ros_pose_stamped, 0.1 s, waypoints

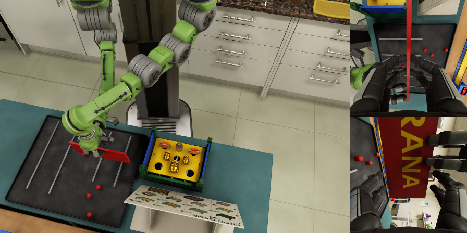R 485 -255 210, 96 -26 -7, 7 -2 100, 105, tips 19 -62 147, 18 59 147, -18 59 147, -18 -62 147. L 523 -201 255, -6 5 -100, 96 -28 -7, 1, tips 19 8 146, 18 -9 146, -18 -9 146, -18 8 146. Base. Camera 1045 76 1363, -51 2 -86, 4 100 0
right_pose: {position: {x: 0.4854, y: -0.2549, z: 0.2103}, orientation: {x: 0.581, y: 0.444, z: 0.413, w: 0.543}}
right_gripper: {position: 0.1052}
right_thumb: {thumb_x: 0.0185, thumb_y: -0.0617, thumb_z: 0.1468}
right_index: {index_x: 0.0184, index_y: 0.0595, index_z: 0.1473}
right_middle: {middle_x: -0.0184, middle_y: 0.0586, middle_z: 0.1471}
right_ring: {ring_x: -0.0184, ring_y: -0.0622, ring_z: 0.1467}
left_pose: {position: {x: 0.5227, y: -0.2006, z: 0.2545}, orientation: {x: -0.800, y: -0.598, z: 0.009, w: 0.036}}
left_gripper: {position: 0.0010}
left_thumb: {thumb_x: 0.0187, thumb_y: 0.0077, thumb_z: 0.1457}
left_index: {index_x: 0.0184, index_y: -0.0093, index_z: 0.1457}
left_middle: {middle_x: -0.0184, middle_y: -0.0089, middle_z: 0.1463}
left_ring: {ring_x: -0.0184, ring_y: 0.0080, ring_z: 0.1463}
base: {forward: 0.0000, left: 0.0000, turn_left: 0.000}

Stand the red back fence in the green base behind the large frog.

right_pose: {position: {x: 0.4418, y: -0.2441, z: 0.2136}, orientation: {x: 0.584, y: 0.444, z: 0.414, w: 0.539}}
right_gripper: {position: 0.1058}
right_thumb: {thumb_x: 0.0185, thumb_y: -0.0614, thumb_z: 0.1464}
right_index: {index_x: 0.0184, index_y: 0.0607, index_z: 0.1462}
right_middle: {middle_x: -0.0184, middle_y: 0.0600, middle_z: 0.1469}
right_ring: {ring_x: -0.0184, ring_y: -0.0601, ring_z: 0.1467}
left_pose: {position: {x: 0.5241, y: -0.2009, z: 0.2816}, orientation: {x: -0.800, y: -0.599, z: 0.008, w: 0.036}}
left_gripper: {position: 0.0000}
left_thumb: {thumb_x: 0.0186, thumb_y: -0.0223, thumb_z: 0.1253}
left_index: {index_x: 0.0184, index_y: 0.0319, index_z: 0.1147}
left_middle: {middle_x: -0.0184, middle_y: 0.0340, middle_z: 0.1133}
left_ring: {ring_x: -0.0184, ring_y: -0.0352, ring_z: 0.1124}
base: {forward: 0.0001, left: 0.0008, turn_left: 0.000}
